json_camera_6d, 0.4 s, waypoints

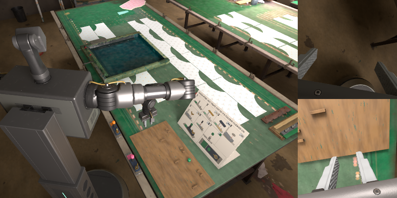R -6 164 1374, 0 72 70, -85 37 -38, 34. L -804 -13 1543, 25 28 93, 97 -5 -25, 110. Base. Camera 1960, -1 -71 -70
{"right": {"position": [-0.006, 0.164, 1.374], "rotation": [0.525, 0.593, -0.610, -0.851, 0.367, -0.375], "gripper": 0.034}, "left": {"position": [-0.804, -0.013, 1.543], "rotation": [0.020, -0.960, 0.281, 0.968, -0.052, -0.247], "gripper": 0.110}, "base": [0.000, 0.000, 0.000]}

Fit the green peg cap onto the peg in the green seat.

{"right": {"position": [0.110, 0.229, 1.307], "rotation": [0.525, 0.593, -0.611, -0.851, 0.368, -0.374], "gripper": 0.034}, "left": {"position": [-0.805, -0.013, 1.542], "rotation": [0.019, -0.960, 0.280, 0.968, -0.053, -0.247], "gripper": 0.110}, "base": [0.000, 0.000, 0.000]}
